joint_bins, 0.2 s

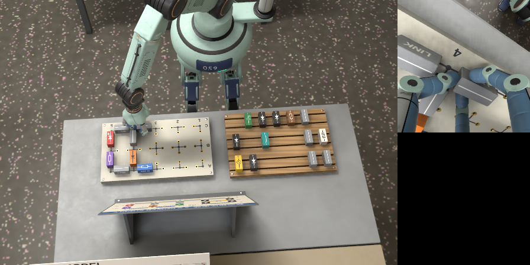R joints 41 36 111 13 28 -143, 325 -304 826, 0 2 -100, -1 100 2, 18, tips 0 -15 144, 17 7 144, -16 7 144. Torso joints 270. Base. Camera 1230 -128 2478, -46 2 -89, 7 100 -1

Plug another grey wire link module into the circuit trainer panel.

129 127 127 127 130 128 7 128 117 134 143 135 138 113 135 139 128 128 128 128
